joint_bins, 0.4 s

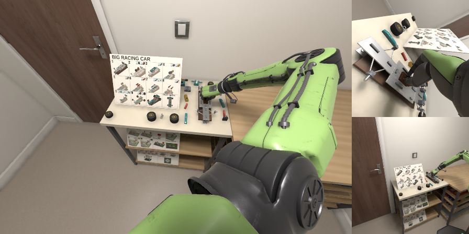R joints -45 98 81 22 49, 448 -540 70, 32 -27 -91, 68 73 3, 1, tips 17 34 125, 16 57 126, 7 43 74, -10 40 66. Torso joints 677. Base. Head -38 52. Camera 103 -42 626, 49 -38 -79, -61 -79 0

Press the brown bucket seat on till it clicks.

129 126 128 129 127 0 127 131 128 128 128 128 128 128 128 128 128 128 141 128 128 128 128 128
